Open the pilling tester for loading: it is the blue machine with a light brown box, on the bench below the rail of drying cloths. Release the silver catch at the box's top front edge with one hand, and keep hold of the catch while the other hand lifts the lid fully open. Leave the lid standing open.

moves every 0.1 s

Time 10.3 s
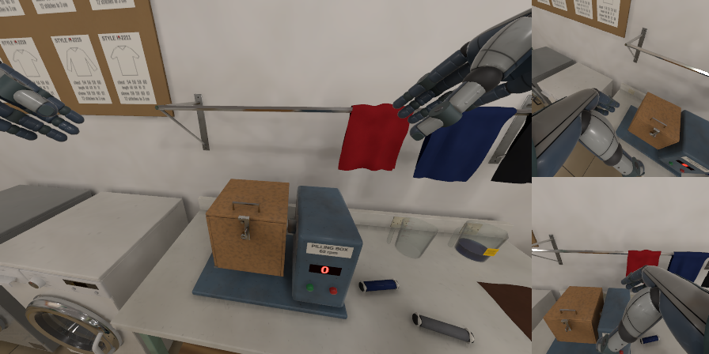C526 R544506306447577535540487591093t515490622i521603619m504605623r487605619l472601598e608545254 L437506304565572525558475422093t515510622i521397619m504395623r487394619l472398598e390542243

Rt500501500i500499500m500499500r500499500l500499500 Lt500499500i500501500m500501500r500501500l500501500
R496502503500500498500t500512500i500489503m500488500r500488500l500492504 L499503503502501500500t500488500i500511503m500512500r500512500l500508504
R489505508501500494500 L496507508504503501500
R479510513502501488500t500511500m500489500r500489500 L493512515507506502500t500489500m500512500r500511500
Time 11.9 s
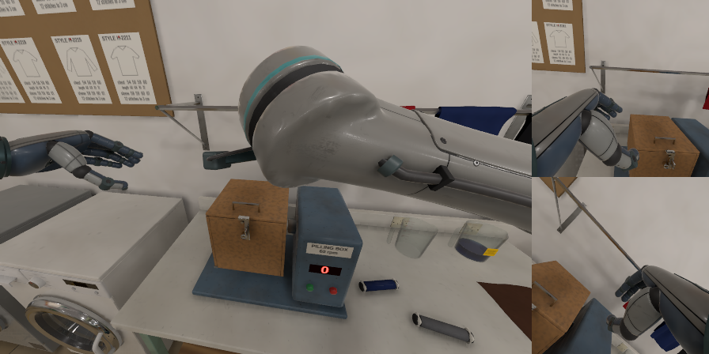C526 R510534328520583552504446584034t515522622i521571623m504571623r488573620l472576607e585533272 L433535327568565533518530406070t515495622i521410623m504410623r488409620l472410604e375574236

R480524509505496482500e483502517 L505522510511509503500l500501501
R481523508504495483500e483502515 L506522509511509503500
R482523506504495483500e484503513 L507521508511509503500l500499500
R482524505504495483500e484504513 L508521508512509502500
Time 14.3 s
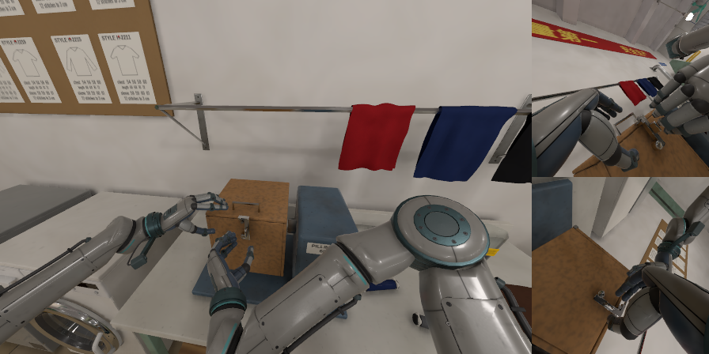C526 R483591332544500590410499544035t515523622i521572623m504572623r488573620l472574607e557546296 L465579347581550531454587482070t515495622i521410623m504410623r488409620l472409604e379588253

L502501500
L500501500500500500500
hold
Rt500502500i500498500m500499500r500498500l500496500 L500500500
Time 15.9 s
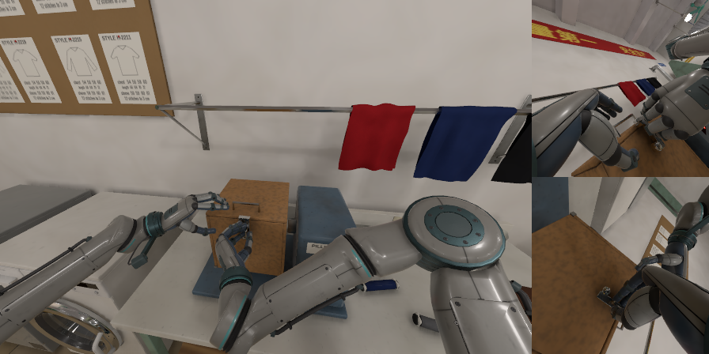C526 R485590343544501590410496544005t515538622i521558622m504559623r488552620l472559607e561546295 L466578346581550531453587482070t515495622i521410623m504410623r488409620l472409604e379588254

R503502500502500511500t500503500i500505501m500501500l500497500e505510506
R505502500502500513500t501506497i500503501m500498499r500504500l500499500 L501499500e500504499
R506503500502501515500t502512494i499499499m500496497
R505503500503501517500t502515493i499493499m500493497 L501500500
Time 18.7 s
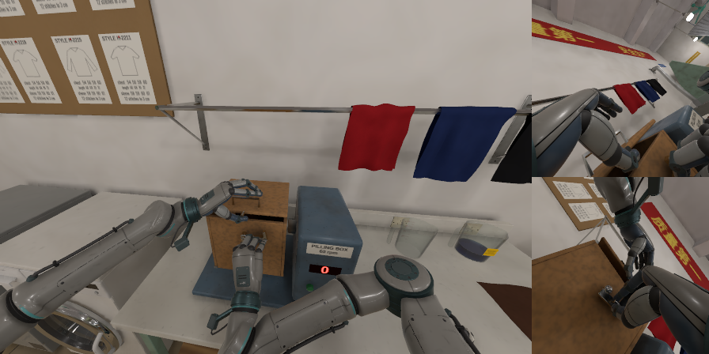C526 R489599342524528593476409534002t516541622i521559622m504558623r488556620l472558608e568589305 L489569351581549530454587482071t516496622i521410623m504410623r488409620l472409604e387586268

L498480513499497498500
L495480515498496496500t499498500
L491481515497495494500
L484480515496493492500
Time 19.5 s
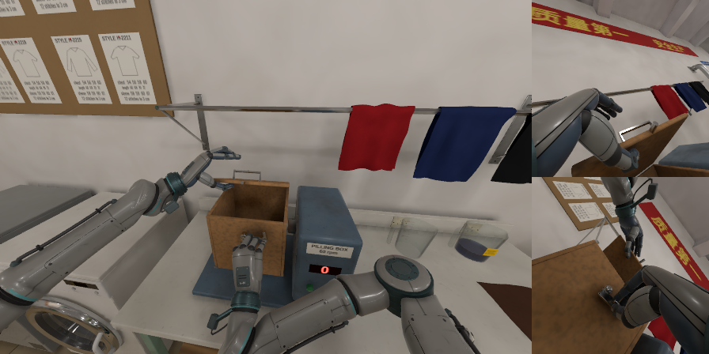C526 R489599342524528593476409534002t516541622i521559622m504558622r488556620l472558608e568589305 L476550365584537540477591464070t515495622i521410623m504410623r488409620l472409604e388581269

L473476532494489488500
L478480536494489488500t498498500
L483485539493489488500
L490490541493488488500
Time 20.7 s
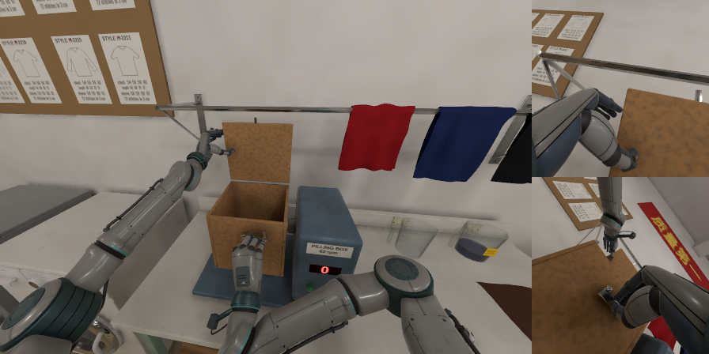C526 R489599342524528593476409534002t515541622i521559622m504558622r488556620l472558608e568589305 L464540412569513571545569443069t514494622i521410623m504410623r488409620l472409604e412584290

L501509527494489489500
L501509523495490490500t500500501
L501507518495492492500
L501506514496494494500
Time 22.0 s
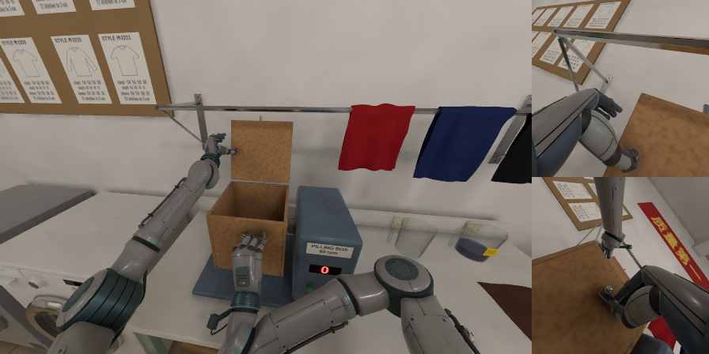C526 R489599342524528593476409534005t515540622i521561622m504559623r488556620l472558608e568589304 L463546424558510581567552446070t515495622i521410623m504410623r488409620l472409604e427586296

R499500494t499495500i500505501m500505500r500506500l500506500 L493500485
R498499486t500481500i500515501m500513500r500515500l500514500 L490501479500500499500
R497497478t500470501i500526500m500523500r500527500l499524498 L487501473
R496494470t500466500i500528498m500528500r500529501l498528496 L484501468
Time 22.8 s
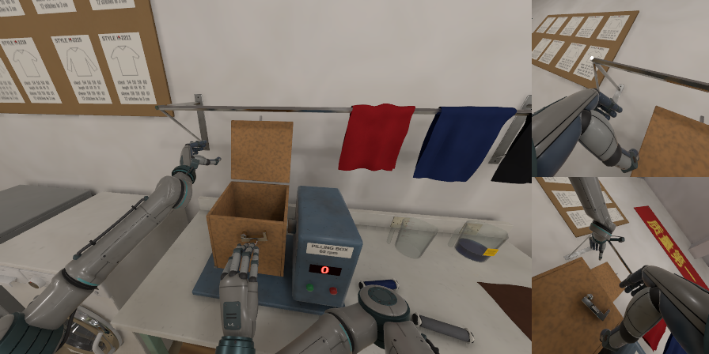C526 R487592318524529593476409534079t515500622i521595622m504595623r487595620l472594602e562609301 L450547398557510581567551447070t515495622i521410623m504410623r488409620l472409604e399592281

R501485474 L476501466
R501489482 L475501466
R500493490 L475501467e472491465
R500497495 L477501471e476491466
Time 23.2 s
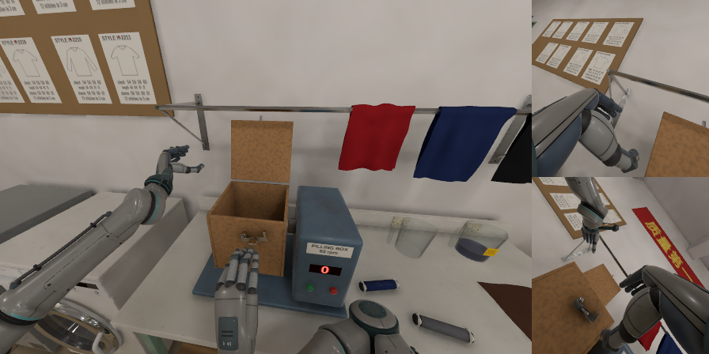C526 R488588311524528593476409534080t515500622i521595622m504595623r487596620l472595602e558617298 L439547384557510581567551447070t515495622i521410623m504410623r488409620l472409604e387592267

L480500476
R500500500 L486501483
L490501490
R500500500 L495500495
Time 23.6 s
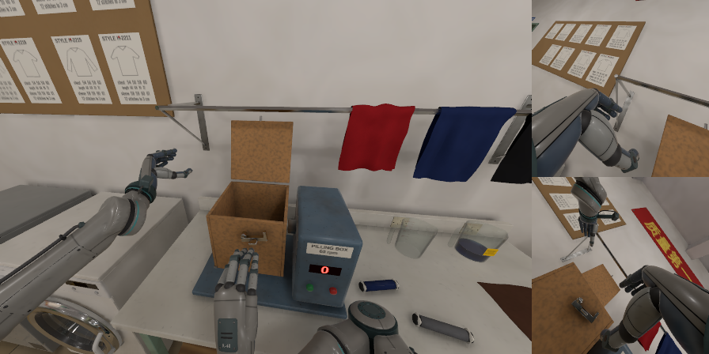C526 R488588311524528593476409534080t515500622i521595622m504595623r487596620l472595602e557618298 L433548377557510581567551446070t515495622i521410623m504410623r488409620l472409604e381590258

hold
hold
hold
hold
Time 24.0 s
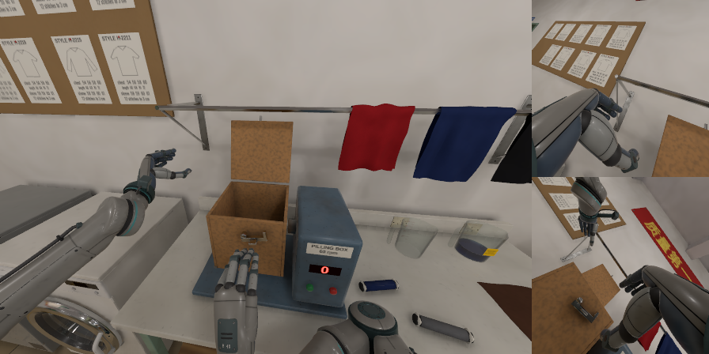C526 R488588311524528593476409534080t515500622i521595622m504595623r487596620l472595602e557618298 L433548377558510581567551446070t515495622i521410623m504410623r488409620l472409604e381590257

hold
hold
hold
hold
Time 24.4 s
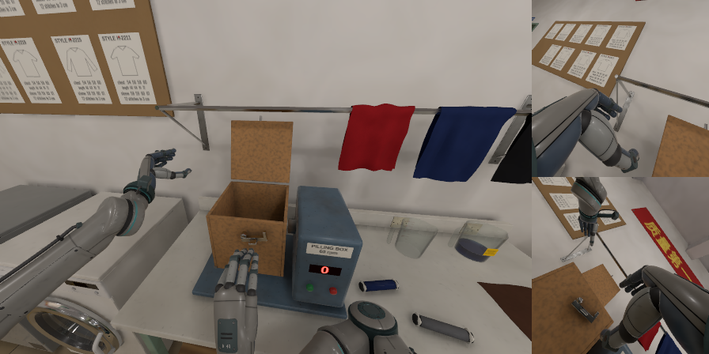C526 R488588311524528593476409534080t515500622i521595622m504595623r487596620l472595602e557618298 L433548377558510581567551446070t515495622i521410623m504410623r488409620l472409604e381590257

done
